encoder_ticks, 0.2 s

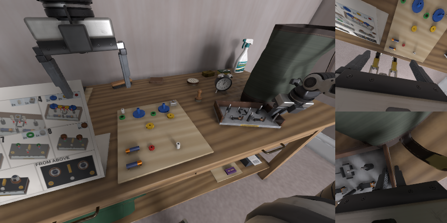R joints 83 103 -92 79 91 -62 6, 317 -686 815, 30 -17 -94, -49 -87 0, 20. L joints 125 12 -94 81 -56 98 -110, 403 5 1058, 0 0 -100, 0 -100 0, 110. Torso joints 292. Base. Head -24 38. Camera 119 -35 1178, 72 -32 -62, -41 -91 0
2996,3222,1000,2950,3086,1344,2113,20,3471,2188,976,2975,1405,3167,800,110,292,0,0,2048,1776,2481

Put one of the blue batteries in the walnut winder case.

2995,3222,997,2951,3086,1348,2113,20,3471,2189,976,2975,1405,3167,800,110,292,0,0,2048,1776,2481
